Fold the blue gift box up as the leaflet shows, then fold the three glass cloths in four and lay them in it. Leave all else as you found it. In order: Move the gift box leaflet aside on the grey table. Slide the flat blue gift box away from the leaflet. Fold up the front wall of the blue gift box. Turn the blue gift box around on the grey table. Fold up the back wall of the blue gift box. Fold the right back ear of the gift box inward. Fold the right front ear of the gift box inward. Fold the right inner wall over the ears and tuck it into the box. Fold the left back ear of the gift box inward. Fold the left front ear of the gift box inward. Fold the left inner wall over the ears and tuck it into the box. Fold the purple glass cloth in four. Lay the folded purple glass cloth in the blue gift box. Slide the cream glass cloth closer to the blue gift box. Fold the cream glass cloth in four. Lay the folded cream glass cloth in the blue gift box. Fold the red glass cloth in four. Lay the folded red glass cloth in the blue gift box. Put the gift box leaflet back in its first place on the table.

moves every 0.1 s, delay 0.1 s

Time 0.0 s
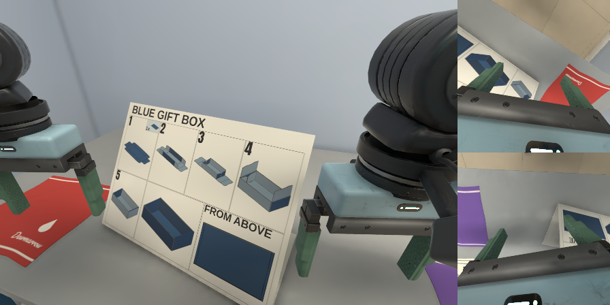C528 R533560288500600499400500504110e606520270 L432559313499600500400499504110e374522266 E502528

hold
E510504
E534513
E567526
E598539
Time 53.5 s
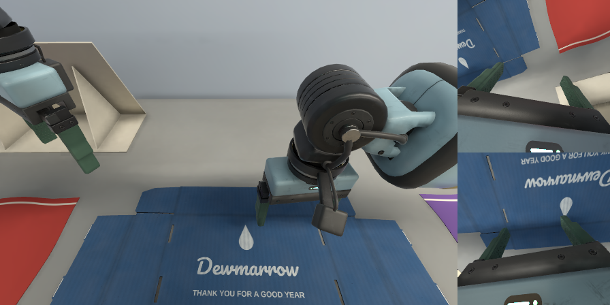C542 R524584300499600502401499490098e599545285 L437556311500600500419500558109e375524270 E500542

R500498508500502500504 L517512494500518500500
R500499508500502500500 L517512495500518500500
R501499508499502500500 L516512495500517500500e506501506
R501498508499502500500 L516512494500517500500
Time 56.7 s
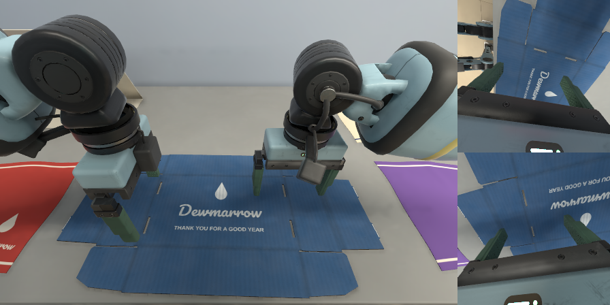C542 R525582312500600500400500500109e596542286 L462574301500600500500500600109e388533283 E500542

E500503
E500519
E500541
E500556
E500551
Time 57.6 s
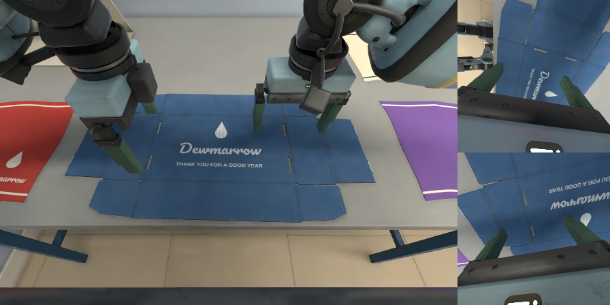C556 R525577314500600500400500500109e596537289 L462570304500600500500500600109e388528286 E500556

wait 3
R495503501 L503502495501500500500
R489506502500501500500 L507505489503501500500
R484509503 L511508483505501500500
R480511504500501500497 L513510480505501500500
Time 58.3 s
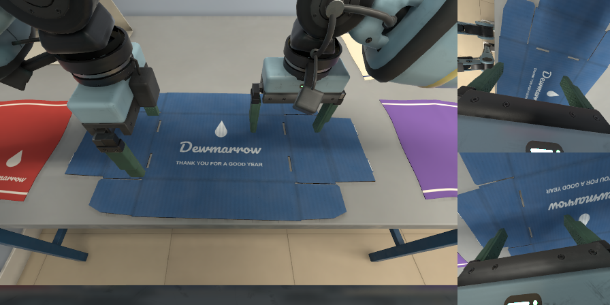C556 R523579315500600500400500500109e594538290 L464571302500600502501498600109e389528286 E500556

R479512504500501500500 L514510478505501500500
R479513504500502500497 L515510478506501500500
R482516504 L515510478506501500500
R485517503 L514510479505501500500
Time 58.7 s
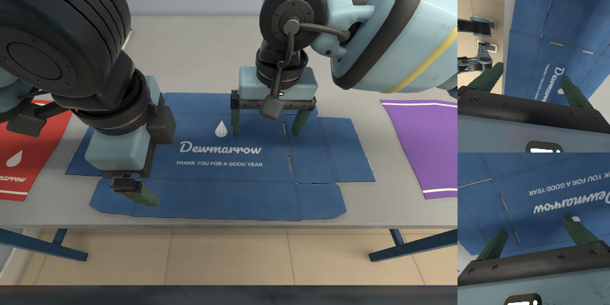C556 R514584317500600500400500503105e586540294 L470575292500599510502490599109e393529289 E500556

R491515502 L511508483504501500500
R497512500 L507505488503500499500
R500507500 L504503494
L501501498500500500500
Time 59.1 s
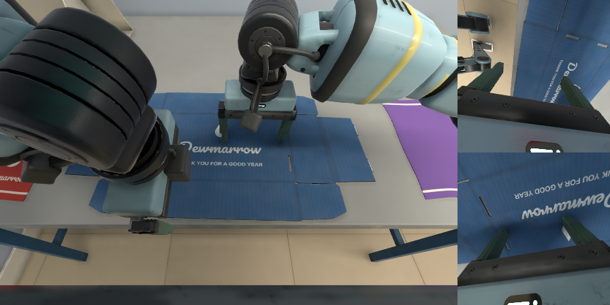C556 R509590317500600500400500503105e582544295 L475578285501599517503483598109e399529292 E500556

L500500500
hold
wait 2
R500501500500501500500
R500504500
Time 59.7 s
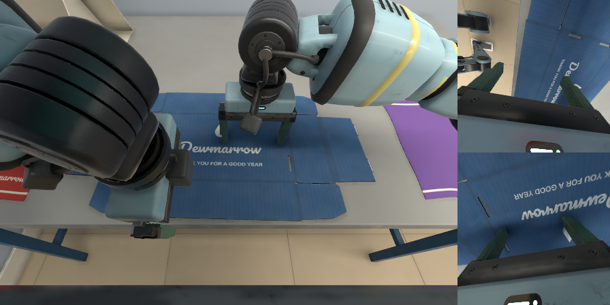C556 R509591318500600500400500503105e583544295 L475579284501598517503483598109e399529292 E500556

R500507500
R500507500
R500508500
R500509500
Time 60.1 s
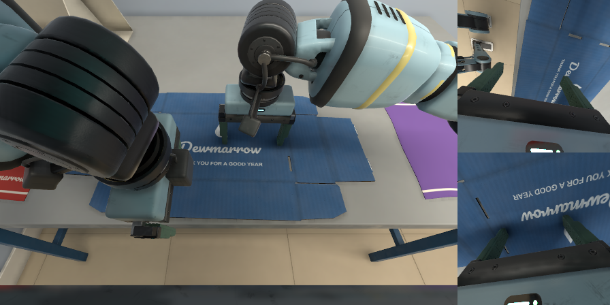C556 R509592318500600500400500504105e583545295 L475578284501598517503483598109e399529292 E500556

R500508500
hold
R500508499
R500507496 L500500501
R500507494
R500508492
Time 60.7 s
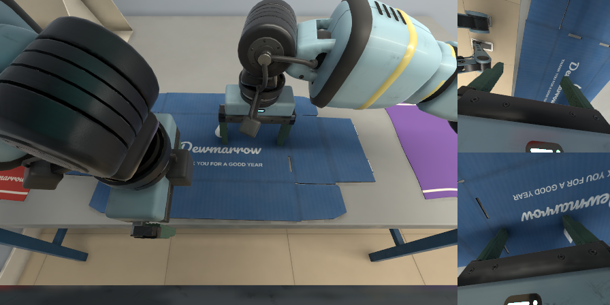C556 R509592317500600500400500504105e583545295 L475579284501599517503483598109e399529292 E500556

R500507491
R500507491
R500508492
R500508494
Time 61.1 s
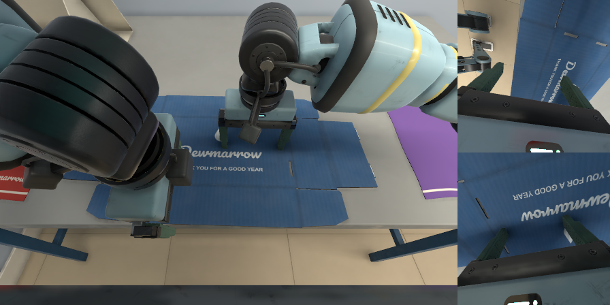C556 R509592314500600501400500504105e583545294 L475579284501598517503483598109e399529292 E500556

R500507496
hold
hold
hold
L500505501
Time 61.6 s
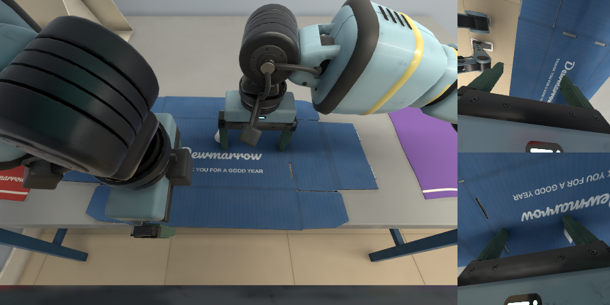C556 R509592314500600501400500504105e584545294 L475578284501598517503483598109e399529292 E500556

L501510502
L501516504e499507501
L501519505e498509501
L500520504e499510500
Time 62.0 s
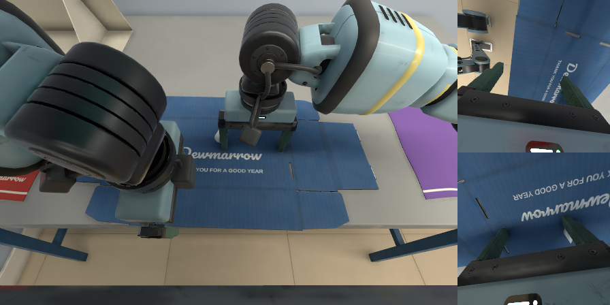C556 R509592314500600501400500504105e584545294 L475583285501599517503483598109e399530292 E500556

L500519504e500510500
L501516504e500511501
R500508498 L500511502
L500505501
